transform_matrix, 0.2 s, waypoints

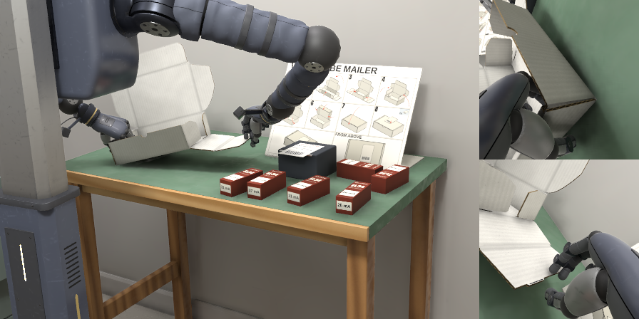R 528 -191 885, 30 32 -90, 62 65 44, 19, tips 15 30 124, 24 64 125, 6 63 125, -10 41 66, -21 39 60. L 466 204 824, 49 0 -87, -12 99 -7, 30, tips 15 -21 125, 23 -64 124, 6 -69 125, -10 -42 67, -22 -40 57. Base. Camera -1080 -984 1355, 85 44 -28, 45 -89 -4
right matrix: -0.724 0.619 0.304 0.528 0.689 0.648 0.323 -0.191 0.003 0.444 -0.896 0.885; gripper: 0.019; thumb: 0.015 0.030 0.124; index: 0.024 0.064 0.125; middle: 0.006 0.063 0.125; ring: -0.010 0.041 0.066; little: -0.021 0.039 0.060
left matrix: -0.861 -0.120 0.494 0.466 -0.137 0.991 0.003 0.204 -0.490 -0.065 -0.869 0.824; gripper: 0.030; thumb: 0.015 -0.021 0.125; index: 0.023 -0.064 0.124; middle: 0.006 -0.069 0.125; ring: -0.010 -0.042 0.067; little: -0.022 -0.040 0.057
base: 0.000 0.000 0.000

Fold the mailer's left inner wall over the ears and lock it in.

right matrix: -0.707 0.626 0.329 0.528 0.707 0.624 0.334 -0.184 0.003 0.469 -0.883 0.856; middle: 0.006 0.064 0.126; little: -0.021 0.039 0.059
left matrix: -0.864 -0.121 0.489 0.466 -0.139 0.990 0.001 0.205 -0.484 -0.067 -0.872 0.818; gripper: 0.035; thumb: 0.015 -0.024 0.125; index: 0.025 -0.078 0.127; ring: -0.011 -0.041 0.072; little: -0.022 -0.040 0.058
base: 0.000 0.000 -0.001
